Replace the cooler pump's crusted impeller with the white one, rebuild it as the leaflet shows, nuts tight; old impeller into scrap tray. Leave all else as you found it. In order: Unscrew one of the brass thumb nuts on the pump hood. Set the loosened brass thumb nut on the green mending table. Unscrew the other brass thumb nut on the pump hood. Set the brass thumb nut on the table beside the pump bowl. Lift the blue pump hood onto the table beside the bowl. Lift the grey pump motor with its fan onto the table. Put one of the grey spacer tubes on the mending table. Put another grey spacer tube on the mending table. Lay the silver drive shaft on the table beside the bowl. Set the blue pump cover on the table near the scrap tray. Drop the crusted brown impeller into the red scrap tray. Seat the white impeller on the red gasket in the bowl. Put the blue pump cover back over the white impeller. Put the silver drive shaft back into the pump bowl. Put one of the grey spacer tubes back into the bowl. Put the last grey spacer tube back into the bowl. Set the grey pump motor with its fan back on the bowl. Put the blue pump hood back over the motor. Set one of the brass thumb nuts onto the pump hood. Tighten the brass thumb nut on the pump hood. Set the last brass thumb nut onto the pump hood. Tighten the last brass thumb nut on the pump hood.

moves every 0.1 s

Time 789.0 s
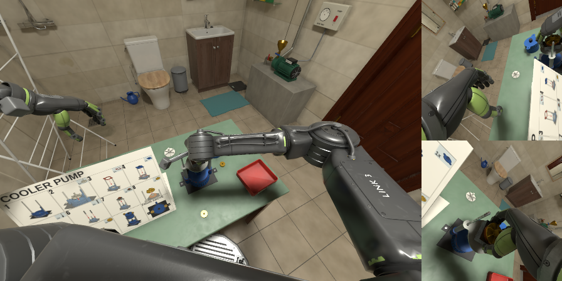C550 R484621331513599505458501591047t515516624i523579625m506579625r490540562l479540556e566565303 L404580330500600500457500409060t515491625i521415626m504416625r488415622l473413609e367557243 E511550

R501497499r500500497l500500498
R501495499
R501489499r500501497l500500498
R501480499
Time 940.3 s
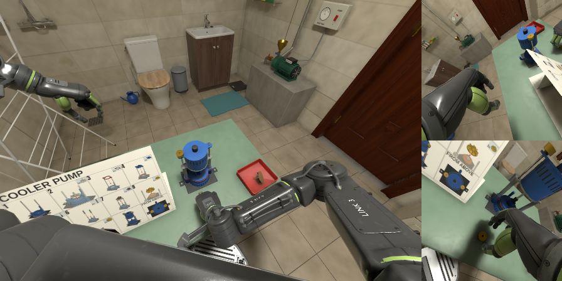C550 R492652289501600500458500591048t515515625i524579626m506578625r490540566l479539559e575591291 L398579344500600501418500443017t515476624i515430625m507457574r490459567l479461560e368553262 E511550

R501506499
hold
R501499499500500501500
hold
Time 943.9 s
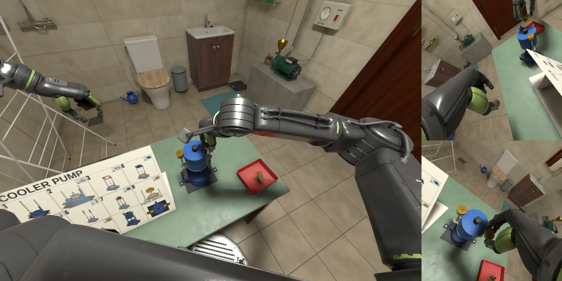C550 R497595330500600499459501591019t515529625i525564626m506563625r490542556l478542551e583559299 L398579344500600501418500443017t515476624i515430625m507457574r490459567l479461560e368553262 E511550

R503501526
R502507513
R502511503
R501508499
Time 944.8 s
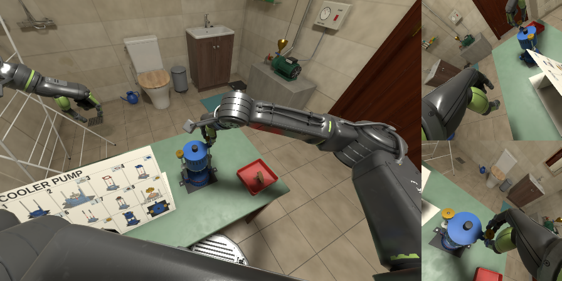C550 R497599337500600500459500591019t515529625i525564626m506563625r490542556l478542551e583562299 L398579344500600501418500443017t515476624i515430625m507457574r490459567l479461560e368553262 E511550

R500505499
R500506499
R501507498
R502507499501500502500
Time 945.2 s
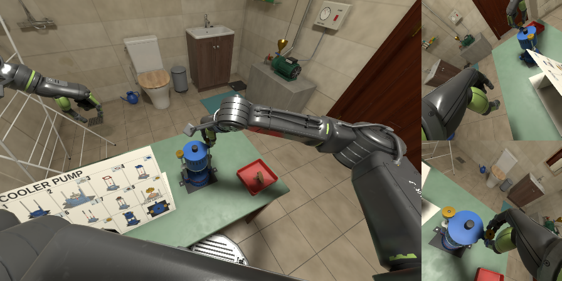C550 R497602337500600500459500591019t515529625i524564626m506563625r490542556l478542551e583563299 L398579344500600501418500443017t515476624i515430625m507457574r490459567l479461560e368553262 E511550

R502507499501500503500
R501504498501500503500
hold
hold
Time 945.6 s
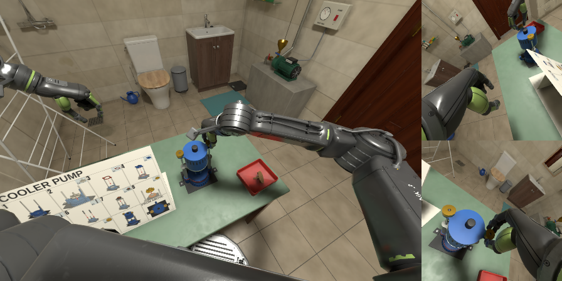C550 R497604337497600501459498591020t515529625i524565626m506564625r490542556l478542551e584565298 L398579344500600501418500443017t515476624i515430625m507457574r490459567l479461560e368553262 E511550

Rt501514496i499491498m500495498
Rt500505499i500497499m500498499
R501498499t500499500i500501500m500501500
Rt500497500i500503500m500503500
Rt500495500i499505500m500505500
Rt500493500i499507500m500508500r500500503l501498503
Rt500495499i500504499m500505500r500499504l500499503
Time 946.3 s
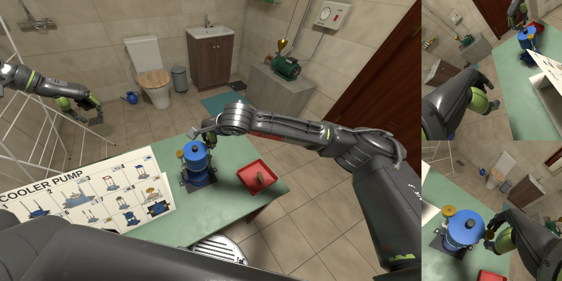C550 R497604337497600501459498591031t514524625i523570626m506569625r490542557l478542552e584565298 L398579344500600501418500443017t515476624i515430625m507457574r490459567l479461560e368553262 E511550

Rt500498499r500498507l501498505
Rt501500500r500500504l500499503
Rr500501503
R499499499r500500502l500500502
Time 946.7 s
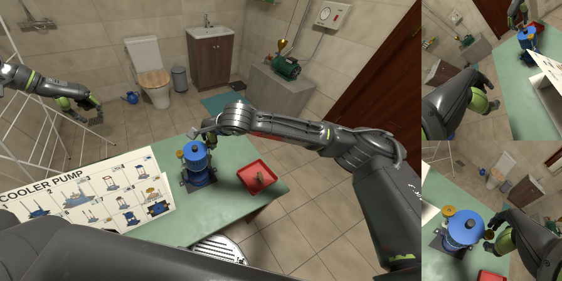C550 R497604337497600501459498591035t515522624i524572625m506572625r490542563l478540556e584565298 L398579344500600501418500443017t515476624i515430625m507457574r490459567l479461560e368553262 E511550

R487498500499499498500m501500500r500500502
R478498499499499497500
R488499486r500499501l500500502
R509499476501500499500r500499501
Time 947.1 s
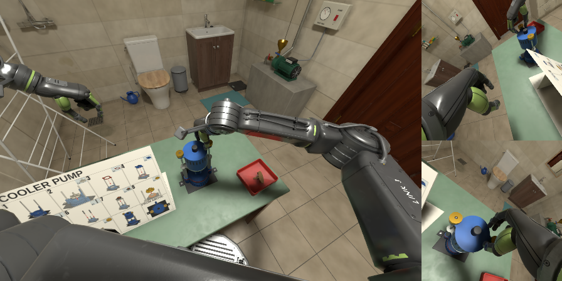C550 R491604335499600500458500591035t515522625i524572625m507572625r490541565l478540558e579564300 L398579344500600501418500443017t515476624i515430625m507457574r490459567l479461560e369553261 E511550

R532499489l501500501
R542499511r500500501l501499501
R528501526m498490499e515496494
R503501528i497491500m499492499e489494506
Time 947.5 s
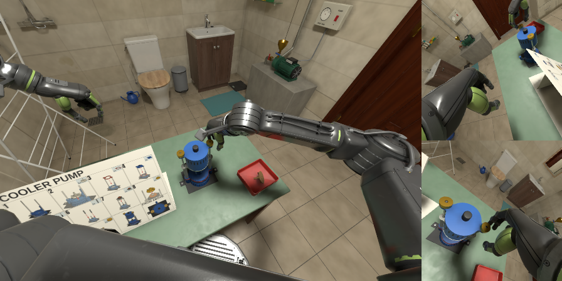C550 R503604338500600501458499591037t515522625i525575625m507573625r490540566l479539560e589564296 L398579344500600501418500443017t515476624i515430625m507457574r490459567l479461560e369553262 E511550

R472499509i499496500m499498500
R458499487
R475498472t500501500m500501500
R503498470t505507500
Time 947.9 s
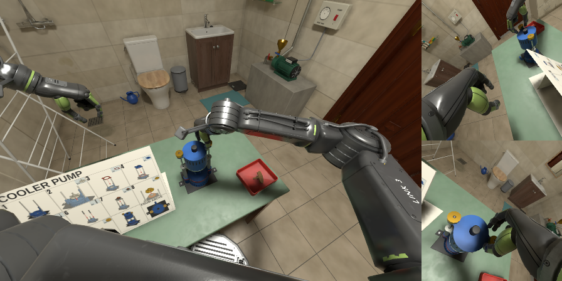C550 R491604336500600500458500591035t514520625i524571625m506571625r490540566l479539560e578564300 L398579344500600501418500443017t515476624i515430625m507457574r490459567l479461560e368553261 E511550

R532499488t501502500i500501500
R543500511
R529501526m498490498e515496494
R503501528i498491499
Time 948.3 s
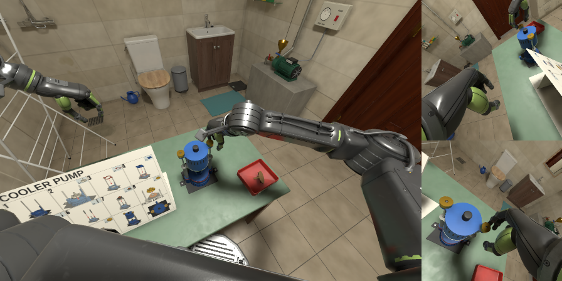C550 R503604338500600501458499591036t515522625i524575626m506572625r490540566l479539560e589564296 L399579344500600501418500443017t515476624i515430625m507457574r490459567l479461560e368553262 E511550

R472499510m500499500
R458499487i500499500
R475498471
R502498469t506507499
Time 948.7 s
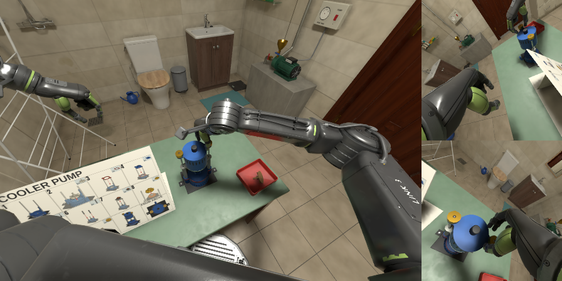C550 R491604336500600500458500591036t514520625i524571625m506571625r490540566l479539560e578564300 L398579344500600501418500443017t515476624i515430625m507457574r490459567l479461560e368553261 E511550

R532499489t501502500e529499489
R543499511e534497486
R530501527m498491498e515496494
R504501528i497491499m499492498
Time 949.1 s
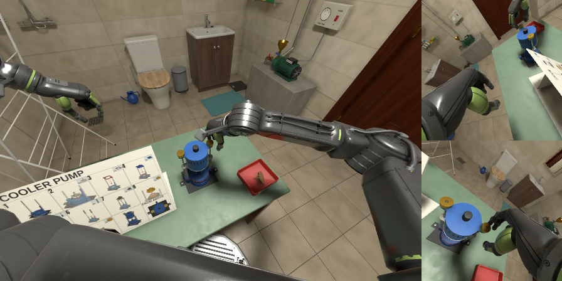C550 R503604338500600501458499591036t515522625i525574626m507572626r490540566l479539560e589564296 L399579344500600501418500443017t515476624i515430625m507457574r490459567l479461560e369553262 E511550

R473499509m500498500
R458498487i500499500m500501500
R475499472m500501500
R502499470t506506499i500501500m500501500
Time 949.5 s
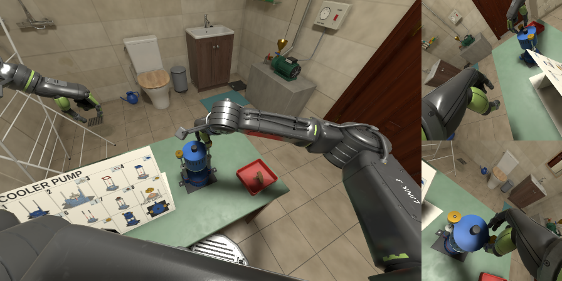C550 R491604336500600500458500591035t514520625i524571625m506571625r490540566l479539560e578564300 L398579344500600501418501443017t515476624i515430625m507457574r490459567l479461560e368553261 E511550

R531499489
R543499511
R530501526m498491498e515496494
R503501528t499499500i498491499m499493498e489494506
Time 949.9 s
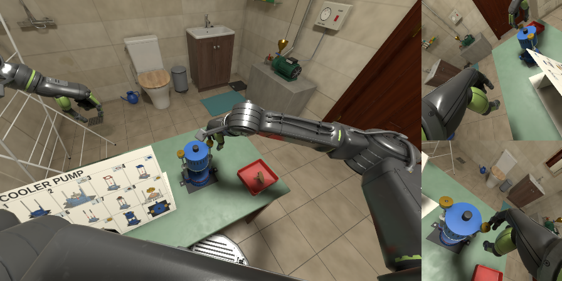C550 R503604338500600501458499591035t516523624i524574626m506572625r490540566l479539560e589564296 L399579344500600501418500443017t515476624i515430625m507457574r490459567l479461560e368553262 E511550

R472499510m500498500
R458498487i500499500m500500501
R475499471m500501500
R502499469t507507500
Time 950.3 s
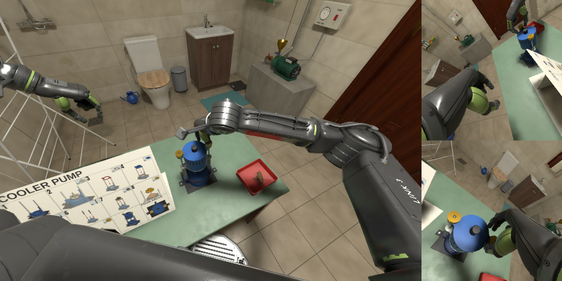C550 R491604336500600500458500591036t513520624i524571625m506571626r490540566l479539560e578564300 L398579344500600501418500443017t515476624i515430625m507457574r490459567l479461560e368553261 E511550

R531499488t502502500
R544499511
R530501527m498491498
R503501528m499492499e489495506
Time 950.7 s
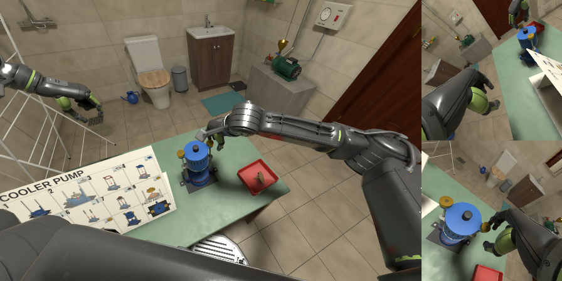C550 R504604338500600501458499591036t515522624i524574626m506573625r490540566l479539560e589564296 L399579344500600501418500443017t515476624i515430625m507457574r490459567l479461560e369553262 E511550

R472499509m500498500
R460498489
R482498485500500500500m500501500
R510498490t506507500
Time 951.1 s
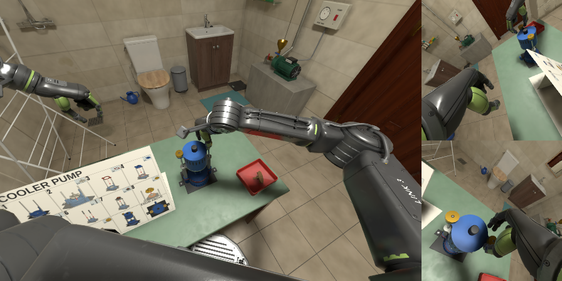C550 R493604338500600500457500590036t514520624i524571625m506571625r490540566l479539560e579564300 L398579344500600501418501443017t515476624i515430625m507457574r490459567l479461560e368553262 E511550

R520499496t501503500
Rt500501500
R503499499
hold
